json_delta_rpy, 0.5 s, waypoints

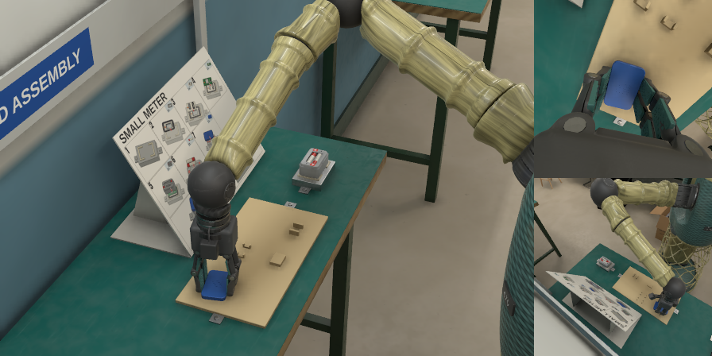R 693 -227 827, 0 0 -100, -98 21 0, 48. Camera 613 988 1936, -1 -81 -58, -100 3 -1

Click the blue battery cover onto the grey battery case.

{"arm": {"position": {"x": -31.4, "y": -58.7, "z": 65.1}, "rotation": {"roll": -3.5, "pitch": -9.6, "yaw": -1.6}, "grip": 0.33}}
